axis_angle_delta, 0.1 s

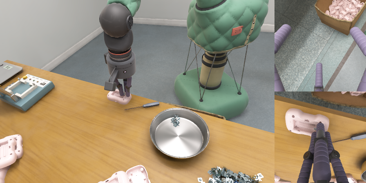R 442 -730 787, -6 -9 -99, 1 100 -9, 12. L 600 49 855, 6 -79 -62, -98 -17 13, 102. Camera 868 -761 1171, -72 12 -68, 29 95 -14

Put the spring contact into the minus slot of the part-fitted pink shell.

right position: 0.1 0.1 -0.1; gripper: 1.1
left position: 0.0 0.0 0.0; rotation: -0.58 -0.80 -0.11 0.1
